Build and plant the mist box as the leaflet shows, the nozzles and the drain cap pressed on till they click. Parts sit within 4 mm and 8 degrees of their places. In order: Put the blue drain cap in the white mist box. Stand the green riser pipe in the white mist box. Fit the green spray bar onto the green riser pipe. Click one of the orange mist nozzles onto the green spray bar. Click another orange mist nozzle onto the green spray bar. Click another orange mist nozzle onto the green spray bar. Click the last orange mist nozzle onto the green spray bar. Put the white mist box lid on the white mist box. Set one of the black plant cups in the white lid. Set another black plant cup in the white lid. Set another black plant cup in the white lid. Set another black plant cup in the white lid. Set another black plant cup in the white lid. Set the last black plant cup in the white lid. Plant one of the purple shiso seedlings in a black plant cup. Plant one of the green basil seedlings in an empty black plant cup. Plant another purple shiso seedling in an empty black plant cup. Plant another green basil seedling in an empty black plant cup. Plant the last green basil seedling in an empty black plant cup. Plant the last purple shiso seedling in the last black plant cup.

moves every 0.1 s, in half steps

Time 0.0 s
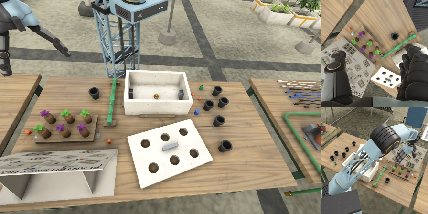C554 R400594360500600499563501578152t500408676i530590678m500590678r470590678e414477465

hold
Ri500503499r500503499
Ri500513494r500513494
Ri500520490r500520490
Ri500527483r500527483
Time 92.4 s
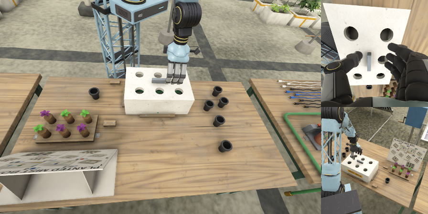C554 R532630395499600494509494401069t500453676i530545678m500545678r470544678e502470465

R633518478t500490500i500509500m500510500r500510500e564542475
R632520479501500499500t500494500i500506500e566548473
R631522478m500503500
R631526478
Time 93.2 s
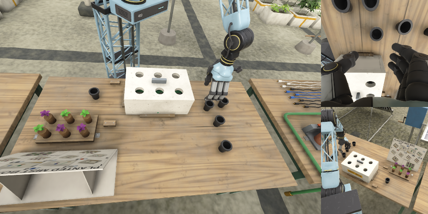C554 R584642386499600497509497400087t500444676i530554678m500554678r470554678e531495455

R550574491
R521562496
R506540497
R499518499
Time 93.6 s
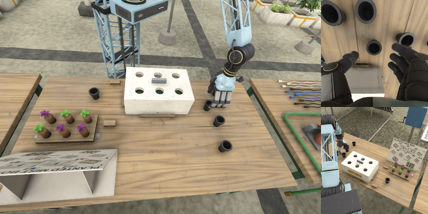C554 R591655385499600497509497400087t500444676i530554678m500554678r470554678e538505451

R497506500500500497500
hold
hold
R503510503t500502500i500498500m500498500r500498500
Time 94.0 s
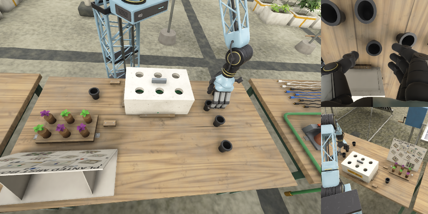C554 R591656385500600497509497400087t500444676i530554678m500554678r470554678e538505450

R507524504t500505500i500495500m500495500r500495500
R507540504t500509500i500491500m500492500r500491500
R504544502t500511500i500489500m500490500r500489500
R500536500t500512500i500489500m500489500r500489500
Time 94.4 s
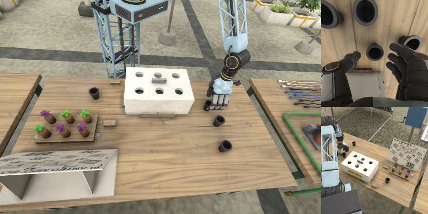C554 R592662385500600497509497400072t500451676i530546678m500547678r470546678e540510449

R500522500t500512500i500489500m500488500r500489500
R500508500t500512500i500489500m500488500r500489500
Rt500508500i500494500m500493500r500494500
Rt500502500i500500499m500499500r500501500
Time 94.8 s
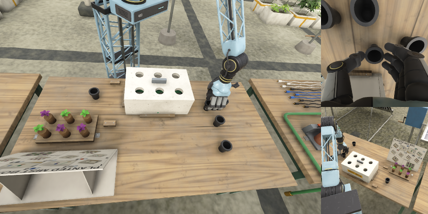C554 R592665385501600497509497400052t500462676i530534678m500537679r470534678e541512448

R500498500t500504499i500501500m500497499r500501500
R500480500t500506498i500500499m500496498r500500499
R497456500
R486418500t500507499i500496500m500492499r500496500
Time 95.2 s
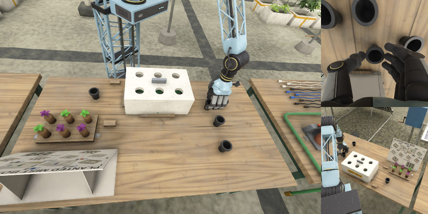C554 R592661385501600497509497400051t500464675i530534677m500538678r470534677e540509449

R470392501t500506499m500491499r500497500
R448382500
R428392500t500506499i500498500m500490499r500498500
R410406498
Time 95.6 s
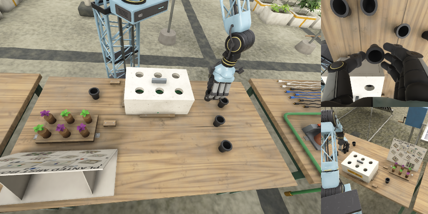C554 R582639386501600496509496400050t500464676i530531678m500538678r470531677e529492456

R398418498t500507499
R388428499
R385436499
R385446499i500499500m500489498r500499500e423448518
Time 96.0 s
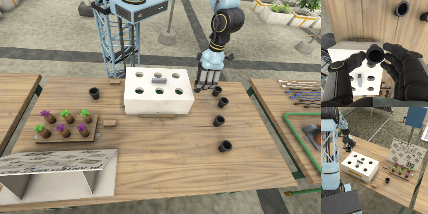C554 R561624385501600496509496400050t500465676i530530678m500538679r470530677e514478461

R391458499
R411484499
R438510499
R469528499
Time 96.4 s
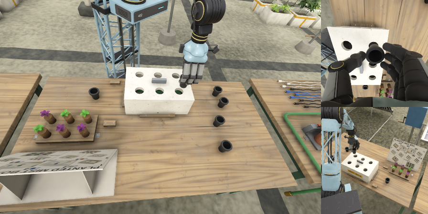C554 R542620385501600496509496400050t500465676i530529677m500538679r470529677e503472463

R489530500
R500518500
hold
hold
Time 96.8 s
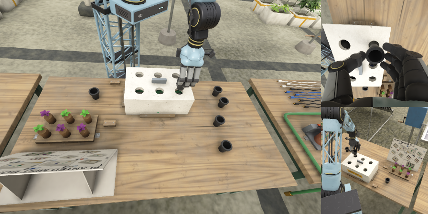C554 R541624385500600497509497400050t500465676i530529677m500538679r470529677e503473461

hold
R500514503497500500500
R500530506494500500500
R500544508494500500500
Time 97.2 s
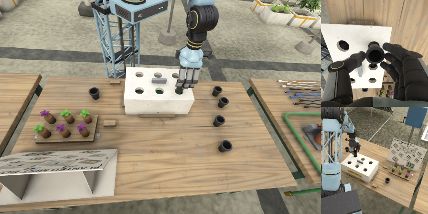C554 R541628386501600495509495401050t500465676i530529677m500538679r470529677e505474460

R500548506
R500550503497500500500
R500548500
R500538500
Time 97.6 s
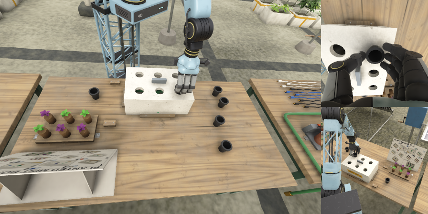C554 R541638386500600493509493401050t500465676i530529677m500538679r470529677e508478457

R499526499
R497514500
hold
hold
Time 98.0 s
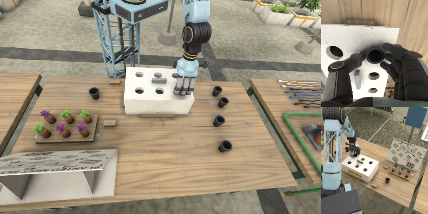C554 R541641386501600493509493401050t500465676i530529677m500538679r470529677e509480455

hold
R500498500t500505499m500491498
Rt500502500m500497500
Rt500499500m500501500
Ri500501500r500501500
Rt500499500i500502500m500501500r500502500
R500496500t500499500
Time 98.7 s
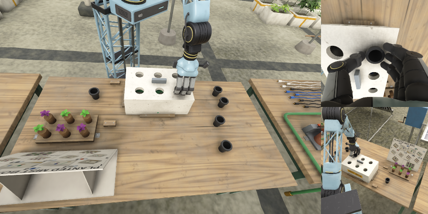C554 R541640386501600493509493401054t500463676i530530678m500540679r470530677e509480455

R501480501t500497500i500504500m500503500r500504500
R508464503t500492499i500509500m500506499r500509500
R534458515t500490500i500512500m500508499r500512500
R563466528t500489500i500513500m500509499r500513500
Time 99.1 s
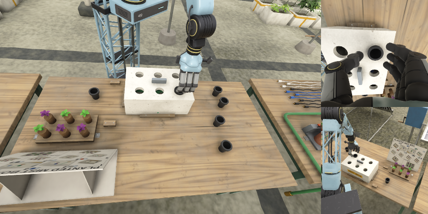C554 R545634388501600493509493401068t500455676i530540678m500547678r470540677e509477459

R594486540t500489500i500513500m500509499r500513500
R608504546503500500500t500489500i500512501m500510500r500512501
R616520549i500508500m500506500
R616526549503498500500i500504500m500502500r500504500
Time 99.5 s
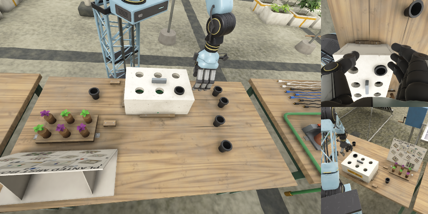C554 R567635397501600494509494401089t500445676i530553678m500557678r470553678e519479464

R615528551m500499500
R613526549m500498500
R613528549501500499500
R613530549503500500500
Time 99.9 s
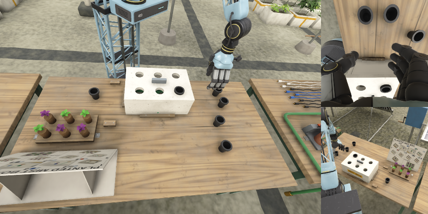C554 R591640407500600496509496401088t500443676i530554678m500555678r470554678e534486468

R612534548
R604540545501500499500e559550510
R580550537e548548501
R552556522
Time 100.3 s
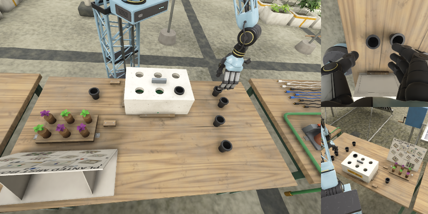C554 R610650416500600497509497400088t500443676i530554678m500555678r470554678e546496470

R525548509
R508532503
R500514500
R497504500
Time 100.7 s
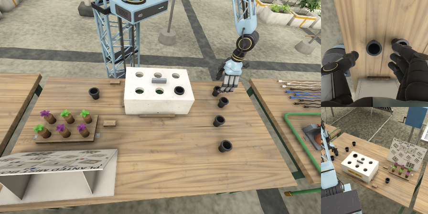C554 R612655416500600497509497400088t500443676i530554678m500555678r470554678e550502469

hold
hold
R504512502t500502500i500498500m500498500r500498500
R507526504t500505500i500495500m500495500r500495500
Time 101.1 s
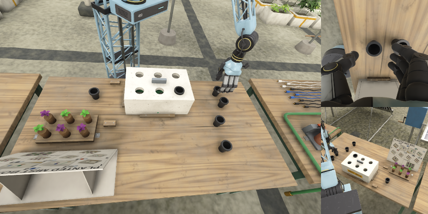C554 R612657417501600497509497400087t500444676i530553678m500554678r470553678e550502469

R507540504t500509500i500491500m500492500r500491500
R504542502t500511500i500489500m500490500r500489500
R501534501t500512500i500489500m500489500r500489500
R500524500t500512500i500489500m500488500r500489500
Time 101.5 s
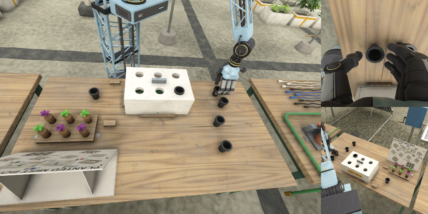C554 R613665417500600497509497400063t500456676i530541678m500542678r470541678e554508467

R500510500t500512500i500489500m500488500r500489500
Rt500512500i500489500m500488500r500489500
Rt500502500i500500499m500499500r500500499
R499496501t500503499i500502500m500498499r500502500
